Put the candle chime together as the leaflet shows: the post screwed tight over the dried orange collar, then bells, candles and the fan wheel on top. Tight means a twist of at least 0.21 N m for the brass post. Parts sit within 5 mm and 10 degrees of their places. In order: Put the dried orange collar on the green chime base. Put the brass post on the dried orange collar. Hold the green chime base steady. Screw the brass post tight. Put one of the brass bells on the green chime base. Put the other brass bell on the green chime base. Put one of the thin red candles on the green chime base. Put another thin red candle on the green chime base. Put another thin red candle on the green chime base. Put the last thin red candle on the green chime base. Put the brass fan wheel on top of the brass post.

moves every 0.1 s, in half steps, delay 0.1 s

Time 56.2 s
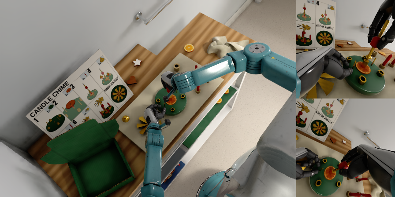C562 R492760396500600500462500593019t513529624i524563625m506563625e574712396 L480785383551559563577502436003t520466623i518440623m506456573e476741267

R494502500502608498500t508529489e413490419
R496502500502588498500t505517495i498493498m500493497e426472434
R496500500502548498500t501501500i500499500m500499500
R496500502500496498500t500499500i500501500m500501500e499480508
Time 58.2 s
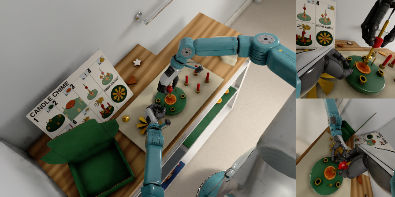C562 R492760396500600500425500433023t515527625i524565626m506566626e576706399 L481785383551559563577502436003t520466623i518441623m506456573e477741267

R496502500500476500500t500502499i499498499m500499499
Rt500513496i499496498m500496498
Rt501525492i498492497m500493496
Rt502532489i498487496m500488495
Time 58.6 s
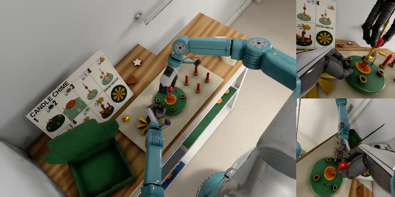C562 R492760396500600500433500426020t516528624i524563625m506564625e573706397 L481785383551559563577502436003t520466623i518441623m506456573e476741267

Rt502530489
hold
R496500502500516500500
R496500502500554500500e550496533
R496502502500582500500
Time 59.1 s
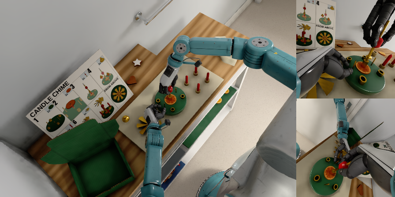C562 R492760396500600501421500438020t516529624i524563625m507564625e578706400 L480785383551559563577502436003t520466623i518441623m506456573e476741267

R498502500500586500500
R496500500498582500500
R496502500498582500500e523492511
R498502500498582500500
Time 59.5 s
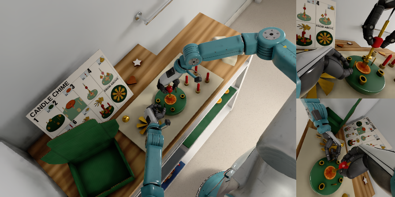C562 R492760395500600501401500487020t515529624i524563625m507564625e586703405 L480785383551559563577502436003t520466623i518441623m506456573e476742267

R496502502500584500500
R496502502500592500500
R496502502500602500500
R496502502500608500500m499487494e438514466
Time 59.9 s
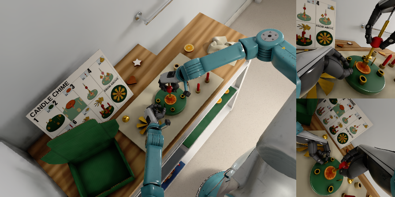C562 R492760395500600500412500548020t514529624i524563625m507564625e585704404 L480785383551559563577502436003t520466623i518441623m506456573e476742267

R496502502500610500500
R496502504500610500500
R496500504500610498500
R498500502500610498500e415502423
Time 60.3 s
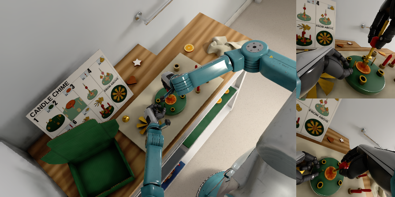C562 R491760396499600500472500596020t513529624i524562625m507564625e571708396 L480785383551559563577502436003t520466623i518441623m506456573e476742267

R498502502500604498500t504523492i498491497m499489496
R498500500500568498500t502509498i499496499m500496499e442486443
R500500500500524498500t500499500i500501500m501500500e477480483
R498500502500468498500t500498500i500501500m500501500 L503540492
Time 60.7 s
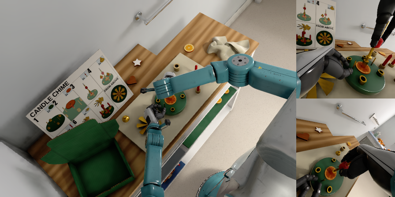C562 R491760396499600501530499596022t513528624i524564625m507566626e556706381 L480785383551559563577502436003t520466623i518441623m506456573e476742267

R498502502498422498500t500498500i500501500m500501500e554484565
R500504500498398498500t500498500i500502500m500502500
R502504500500394498500t500497500i500504500m500503499
R500504502500392498500t500497500m500503499
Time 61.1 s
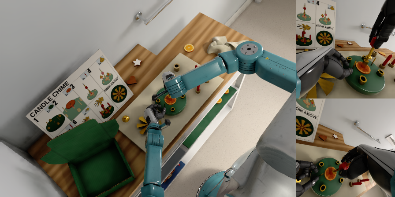C562 R491760395499600501475499597026t513526624i524565625m507568626e565704392 L480785383551559563577503436003t520466623i518441623m506456573e477741267

R500504502498392498500t501498500i500503500m500501500
R500502504498392498500
R500502504498394500500t501500500
R498502504498402500500t501501500
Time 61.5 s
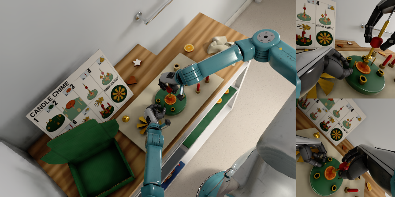C562 R492760395500600501414500551031t514523624i524569625m507569625e581703403 L481785383551559563577503436003t520466623i518441623m506456573e477741267

R498502504498414500500
R498502506498420500500
R496502506498422500500
R496502504500424500500
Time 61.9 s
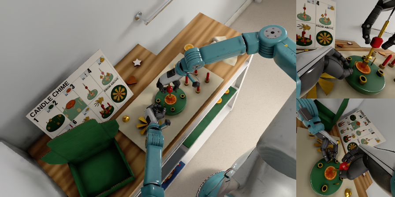C562 R492760395500600500401500484030t515524624i524569625m507569626e586702405 L481785383551559563577503436003t520466623i518441623m506456573e477742267

R498504502500420500500t501505500i500495500m500494500
R498504504500414500500
R496502502498416500500i500495500m500494500
R496502500498448500500t500499500i500497500m500499500
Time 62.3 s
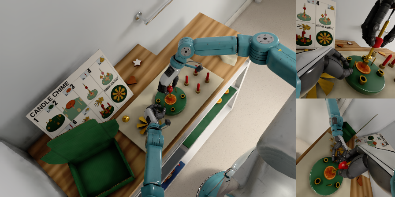C562 R492760396500600500427500432023t516527625i524565626m507565626e575705399 L481785383551559563577503436003t520466623i518441623m506456573e477742267

R498502500500490500500t500511497i499495498m499495497
R498502504502538498500t501523493i498491497m499491496e538494524
R498502504502574498500
R498502502502584500500t501522493i499491497
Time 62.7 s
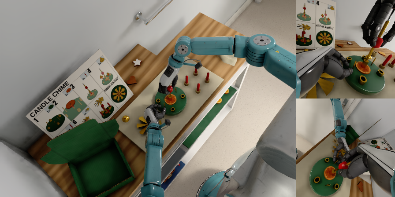C562 R492760396501600500420501440021t516528624i524563625m506563625e576705400 L481785383551559563577503436003t520466623i518441623m506456573e476742267

R498502502500580502500t501524492i499489497m500490496e542468527
R496502502498578502500t502526490i498488496m500488495e525474516
R498502500498578500500t502527490m499487495
R496502500498580500500
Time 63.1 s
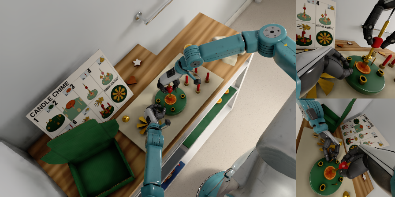C562 R492760395500600501400500494020t515529624i524563625m507564625e586700406 L481785383551559563577503436003t520466623i518441623m506456573e476742267

R496502502498584500500t503527490i498488496
R496502502500596500500
R496502502500604500500
R496502502500608500500
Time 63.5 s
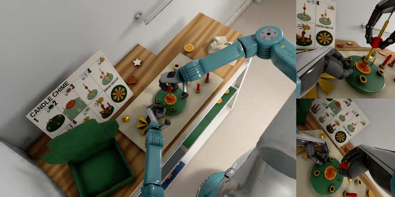C562 R492760395500600500416500555020t514529624i524563625m505564625e583701404 L481785383551559563577502436003t520466623i518441623m506456573e476742267

R496502502500610500500e423514451
R496502502500610498500
R496502502500610498500
R496502502500610498500e419508419
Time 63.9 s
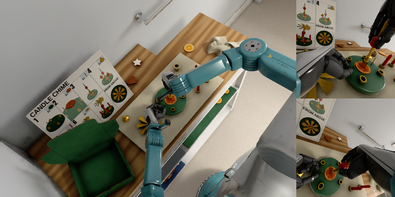C562 R492760396499600500479500598020t514529624i524562625m505564625e569704395 L481785383551559563577503436003t520466623i518441623m506456573e476742267

R498502500500592498500t502517495i499493498m500492497e429494426
R498502500500552498500t501503500i500499500m500498500
R498502500498502498500t500499500i500501500m500501500
R498502500498448498500t501499500i500502500m500501500
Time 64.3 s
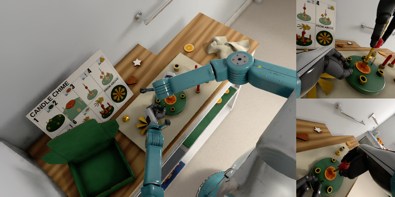C562 R491760396499600501527499596022t513527625i524564625m505565626e556705382 L481785383551559563577503436003t520466623i518441623m506456573e476742267

R498502500498410498500t501498499m500502499e564490570
R500502502500394498500t500498500i500502500
R500504502500392498500t500496500i500503500m500503500
R500504502498392498500e580484559
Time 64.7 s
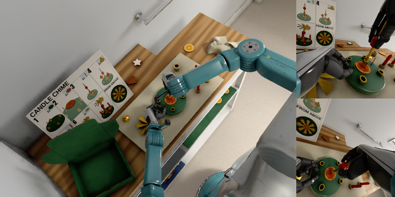C562 R491760396500600501467499594026t514525624i524565625m505567625e566703393 L481785383551559563577503436003t520466623i518441623m506456573e476742267

R500504502498394498500t500499500i500502500m500502500
R500502502498394500500i500502500m501501500
R498502502498398500500t501501500e554480529
R498502504498408500500
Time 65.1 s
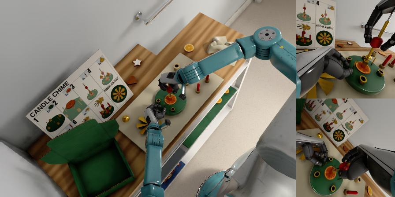C562 R492760395500600501411500545030t514523624i524568625m506569625e582700404 L481785383551559563577503436003t520466623i518441623m506456573e476742267

R498502504498418500500e513480509
R496502506498424500500
R496500506498426500500
R496500504498426500500m500499500
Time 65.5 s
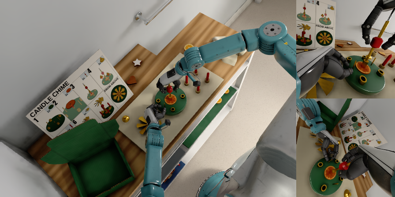C562 R492760395500600501401500487030t515524624i524569625m506569626e586697406 L481785383551559563577503436003t520466623i518441623m506456573e476742267

R496502504500420500500t500505500i500495500m500495500e462540476
R496504504500410498500
R498504500498422500500m500494500
R498502498498456500500t500499500i499500500m500494500
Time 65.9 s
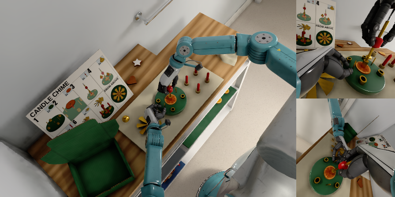C562 R492760396500600500425500434024t515526625i524565625m506565626e578703401 L481785383551559563577502436003t520466623i518441623m506456573e476742267

Ri500501500m500494500
Rt500511498i499496499m500496498
Rt501521494i499491497m500494496
Rt500517496i499493499m500496497
